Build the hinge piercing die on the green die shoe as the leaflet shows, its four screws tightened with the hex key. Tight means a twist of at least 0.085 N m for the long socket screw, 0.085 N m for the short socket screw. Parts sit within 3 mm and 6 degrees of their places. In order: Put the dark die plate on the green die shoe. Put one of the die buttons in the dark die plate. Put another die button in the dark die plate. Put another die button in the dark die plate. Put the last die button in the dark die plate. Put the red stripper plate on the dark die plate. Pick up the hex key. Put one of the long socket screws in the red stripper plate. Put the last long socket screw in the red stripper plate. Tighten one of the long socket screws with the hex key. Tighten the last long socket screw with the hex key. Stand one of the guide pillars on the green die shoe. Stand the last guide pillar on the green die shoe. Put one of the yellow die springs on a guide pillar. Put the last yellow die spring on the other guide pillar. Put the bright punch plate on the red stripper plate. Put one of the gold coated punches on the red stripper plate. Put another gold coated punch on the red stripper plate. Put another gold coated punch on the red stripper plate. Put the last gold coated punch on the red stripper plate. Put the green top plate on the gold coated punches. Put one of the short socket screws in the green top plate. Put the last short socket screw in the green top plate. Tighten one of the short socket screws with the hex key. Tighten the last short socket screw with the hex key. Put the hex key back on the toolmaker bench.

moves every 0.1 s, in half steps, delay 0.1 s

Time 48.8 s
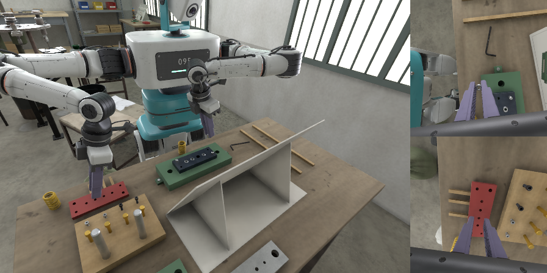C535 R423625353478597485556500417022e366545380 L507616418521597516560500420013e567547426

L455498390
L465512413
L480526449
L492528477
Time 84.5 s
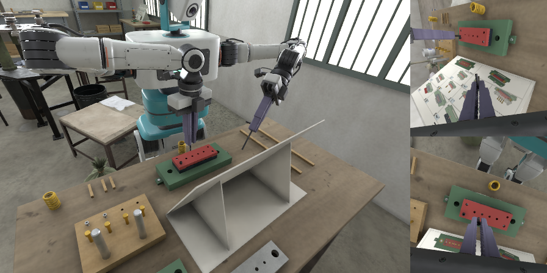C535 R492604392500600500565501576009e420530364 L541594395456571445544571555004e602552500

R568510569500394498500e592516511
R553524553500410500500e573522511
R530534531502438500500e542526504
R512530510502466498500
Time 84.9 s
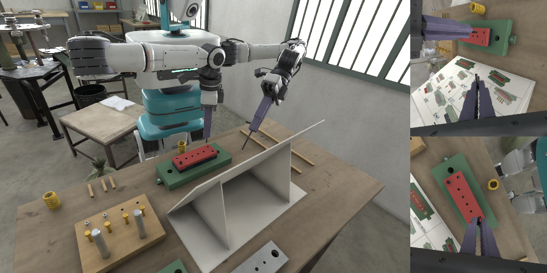C535 R505607406499600499498501600008e440533367 L541594395456571445544571555004e602552500

R502516502500486498500
hold
hold
hold
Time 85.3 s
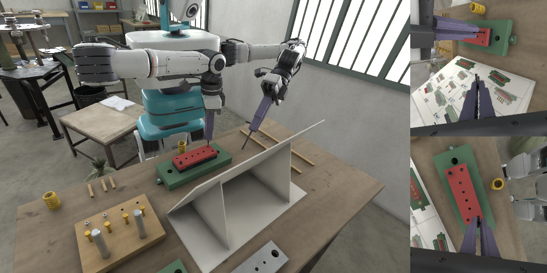C535 R506610406501600499488501599008e442536366 L541594395456571445544571555004e602552500

R498504498 L500500500
R500508498
R500514500
R500514500
R500508500
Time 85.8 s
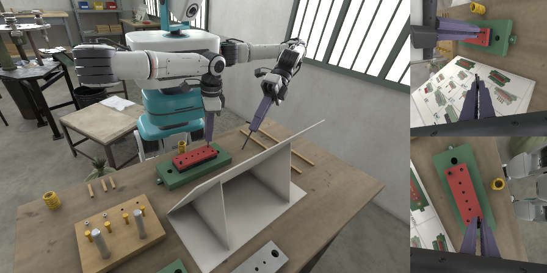C535 R506612406500600500488500599008e442537366 L541594395456571445544571555004e602552500

hold
hold
R500516500
R500530500
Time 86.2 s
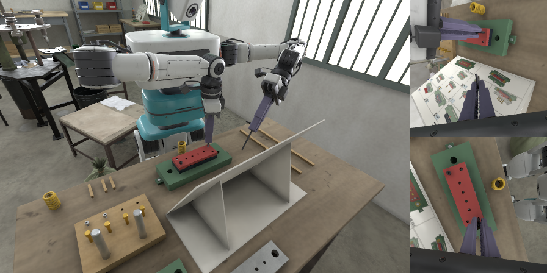C535 R506613406501600499488501599008e443537366 L541594395456571445544571555004e602552500

R500532500
R500526500500508500500
R500516500500548500500
R500506500500590500500
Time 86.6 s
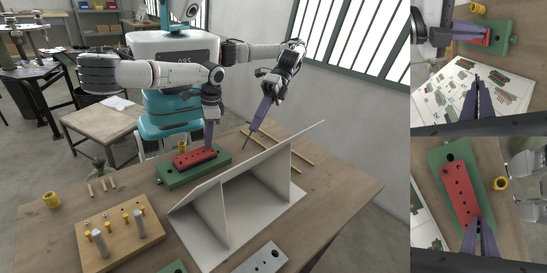C535 R506619406500600500489500599008e444540366 L541594395456571445544571555004e602552500

R500502500500610500500e501482504
R500502500500614500500
R500502500500614500500
R500502500500614498500
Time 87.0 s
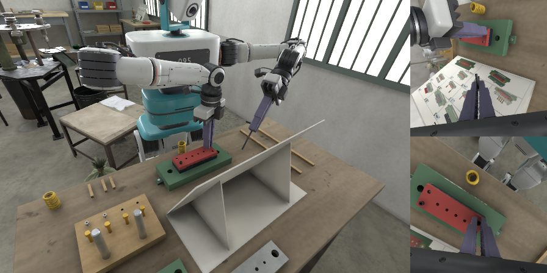C535 R506620406500600499561501579008e444538366 L541594395456571445544571555004e602552500

R500502500500614500500e501476508
R500502500500614500500
R500502500500614500500
R500502500500614500500
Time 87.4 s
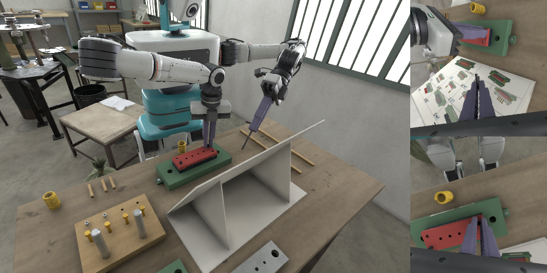C535 R506620406500600499600500505008e444533368 L541594395456571445544571555004e602552500

R500502500500614500500
R500502500500614500500e502476510
R500502500500614500500
R500502500500612500500
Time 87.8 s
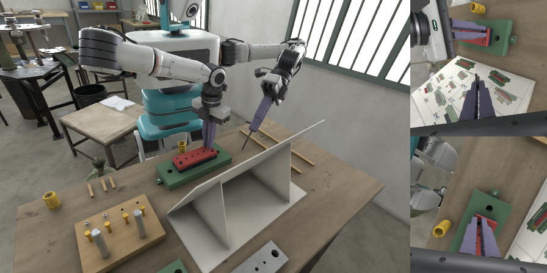C535 R506620406499600500569500427008e445529370 L541594395456571445544571555004e602552500

R500502500500612500500e503472514
R500502500500614500500
R500502500500614500500
R500502500500614500500
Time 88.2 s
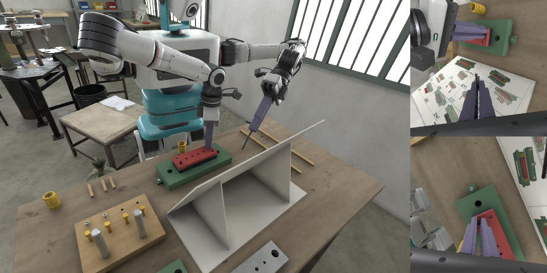C535 R506620406499600500501500400008e445523373 L541594395456571445544571555004e602552500

R500502500500614500500
R500502500500612500500e507464525
R500502500500612500500
R500502500500614500500
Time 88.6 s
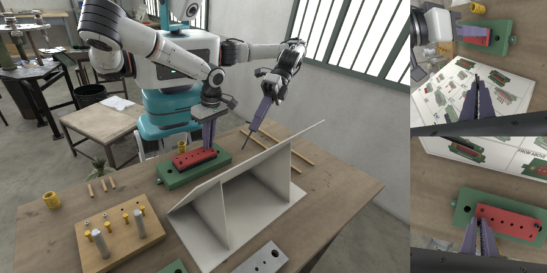C535 R506620406500600501425501434008e446517377 L541594395456571445544571555004e602552500

R500502500500614500500
R500502500500614500500
R500502500500614500500
R500502500500604500500
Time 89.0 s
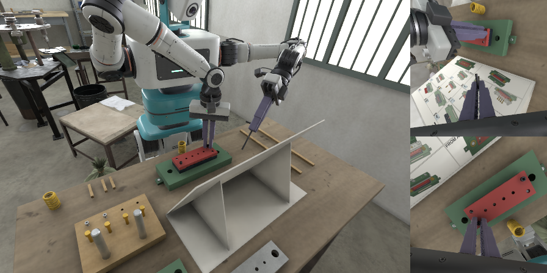C535 R506620406501600501403501525008e448509383 L541594395456571445544571555004e602552500

R500502500498564500500
R500502500498524500500
R500502500500504500500
hold
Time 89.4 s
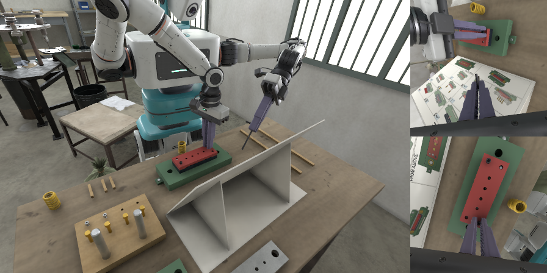C535 R506620406501600500428501569008e450504389 L541594395456571445544571555004e602552500

R500502500500498500516
hold
hold
hold
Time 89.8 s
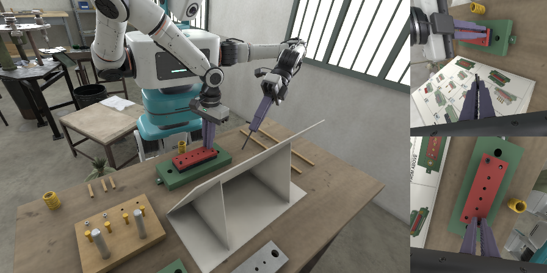C535 R506620406501600500428501569019e450504389 L541594395456571445544571555004e602552500

R500496500 L496500501502498500500
R499472496 L481498506514490499500
R494450489 L461494511530480498500
R478448459 L438490516544468496500e494438401
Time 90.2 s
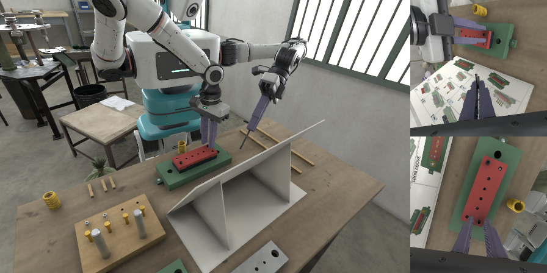C535 R506618406501600500427501569024e448504389 L539594396457573447542568560004e602551498

R462454428 L422488521553458492500e473410367
R450468404 L415486524559448487500
R443480393500500502500 L409484527558442485500
R440488387 L412486529552442482500
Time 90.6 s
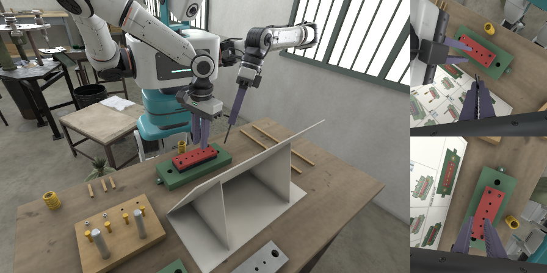C535 R497607388501600500427501569024e433502384 L521590401479594472517531593004e596533471

R440490383e418542454 L422490527543448480500
R439488381e416560451 L442502519531460482500
R439488379e423564457 L467516510520474488500
R441490379e438554471 L487518506509486496500
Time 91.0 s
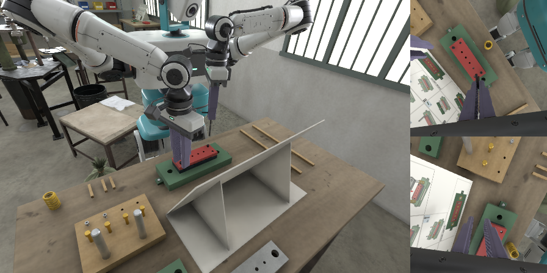C535 R484605363501600501427500569024e415511374 L506590405499600497485503599004e574516446

R441490381 L496508503502494500500
R442488383e466540484
R442488387e477540484 L500500500
R452492407
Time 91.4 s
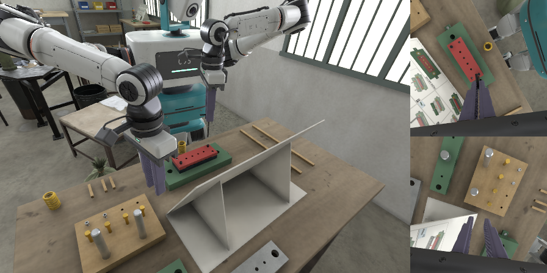C535 R471602337501600501427500569024e404522369 L506591406500600499481501598004e571516443

R467494433
R485494462
R495496485
hold
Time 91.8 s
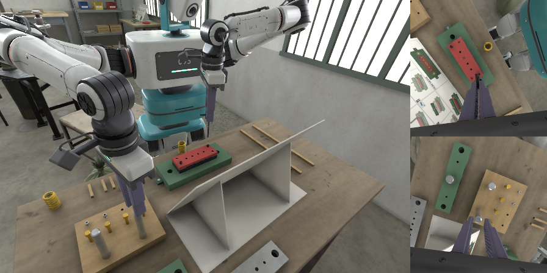C535 R464601324501600500427500569024e403527367 L506591406500600499481501598004e571516443

hold
hold
hold
L488522492502500500500
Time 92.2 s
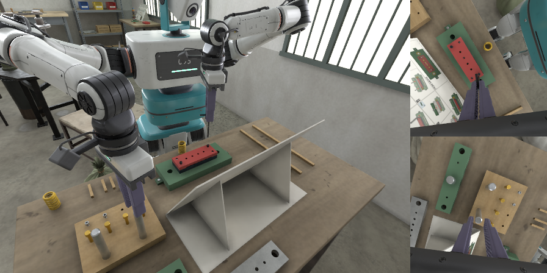C535 R464601324500600500427500569024e403526367 L506591406500600499481501598004e571516443

L477542486
R500502500 L482548489500500500500
L493542497e496510491
L500530502
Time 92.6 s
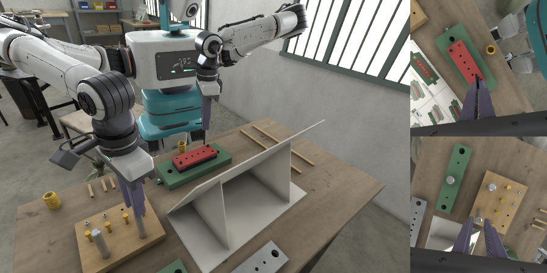C535 R464601324500600500427500569024e403526367 L502600404500600500481500598004e568518438

L500516500
L502508498
hold
hold
L502480500
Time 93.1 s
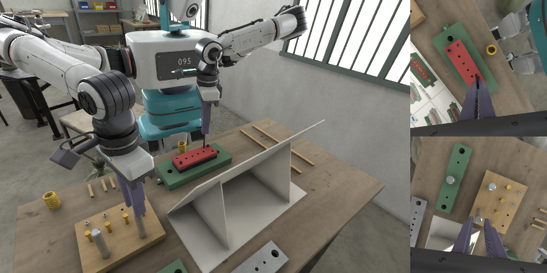C535 R464601324500600500427500569024e403527367 L502603404500600500481500598004e568520438

L504458501
L514446508
L523450514
L516468511
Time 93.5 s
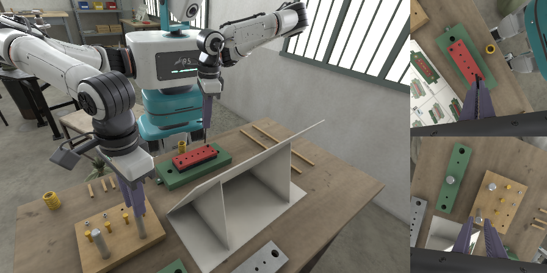C535 R464601324500600500427500569024e403527367 L504595405500600500481500598004e569517441

hold
L500500500
hold
hold
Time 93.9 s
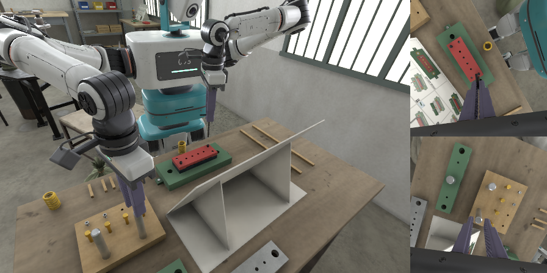C535 R464601324500600500427500569024e403527367 L506591406500600500481500598004e571516443

hold
L500522502
L502542502
L502542500
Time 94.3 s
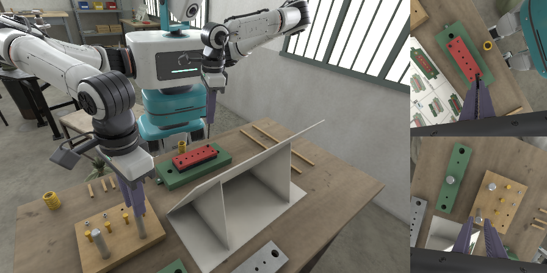C535 R464601324500600500427500569024e403527367 L506595406500600500481500598004e571517443

L500530500
L498518500
L500510500500504500500
L500506500500528500500e502504498
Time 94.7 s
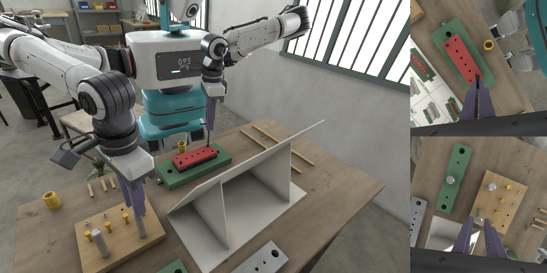C535 R464601324500600500427500569024e403527367 L506601406500600500481500598004e571519441

L500504500500548500500
L500504500500538500500
L502504500500520500500
hold
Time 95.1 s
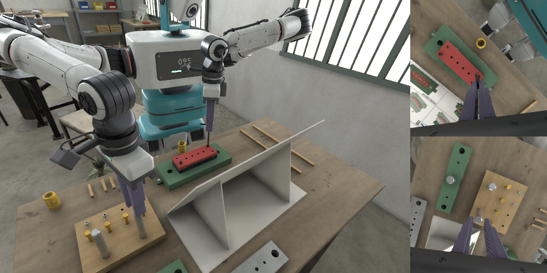C535 R464601324500600500427500569024e403527367 L506601406500600500507500600004e572521440

hold
L500502500502548500500
L500502498502594498500
L500502498500610500500e506526489
